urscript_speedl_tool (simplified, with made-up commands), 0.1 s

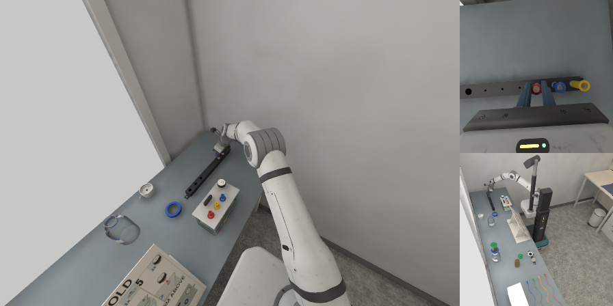R -73 683 656, -32 93 20, 52 -1 85, 20. Base. Head 33 46. Camera 755, 0 72 69, 100 0 0

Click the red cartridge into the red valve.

speedl(in_tool([0.029, 0.002, -0.071, 0.00, 0.00, 0.00]), a=5)
rq_move(255)
set_base([0.000, 0.000, 0.00])
set_head([0.00, 0.00])
